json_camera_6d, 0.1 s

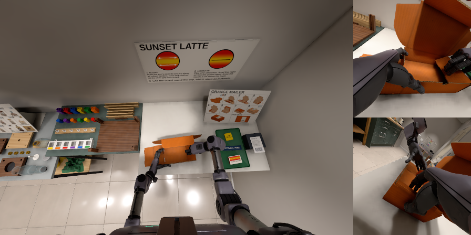R 113 256 891, -22 38 90, -97 4 -25, 43, tips 15 20 124, 23 78 125, 5 79 125, -11 41 63, -27 38 57. L -67 313 870, 79 4 62, 28 87 -41, 96, tips 22 -13 127, 29 -133 104, 5 -137 104, -19 -133 102, -45 -125 81. Base. Camera 976, 0 -36 -93
{"right": {"position": [0.113, 0.256, 0.891], "rotation": [0.135, 0.923, -0.360, -0.966, 0.042, -0.254], "gripper": 0.043, "thumb": [0.015, 0.020, 0.124], "index": [0.023, 0.078, 0.125], "middle": [0.005, 0.079, 0.125], "ring": [-0.011, 0.041, 0.063], "little": [-0.027, 0.038, 0.057]}, "left": {"position": [-0.067, 0.313, 0.870], "rotation": [0.553, -0.489, -0.674, 0.276, 0.871, -0.406], "gripper": 0.096, "thumb": [0.022, -0.013, 0.127], "index": [0.029, -0.133, 0.104], "middle": [0.005, -0.137, 0.104], "ring": [-0.019, -0.133, 0.102], "little": [-0.045, -0.125, 0.081]}, "base": [0.000, 0.000, 0.000]}

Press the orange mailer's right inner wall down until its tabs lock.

{"right": {"position": [0.114, 0.258, 0.898], "rotation": [0.135, 0.923, -0.359, -0.934, -0.002, -0.357], "gripper": 0.041, "thumb": [0.016, 0.021, 0.123], "index": [0.023, 0.077, 0.126], "middle": [0.005, 0.078, 0.125], "ring": [-0.011, 0.041, 0.063], "little": [-0.027, 0.038, 0.057]}, "left": {"position": [-0.065, 0.317, 0.876], "rotation": [0.535, -0.523, -0.664, 0.273, 0.850, -0.450], "gripper": 0.092, "thumb": [0.022, -0.031, 0.127], "index": [0.029, -0.130, 0.105], "middle": [0.005, -0.119, 0.113], "ring": [-0.019, -0.133, 0.102], "little": [-0.045, -0.125, 0.081]}, "base": [0.000, 0.000, 0.000]}
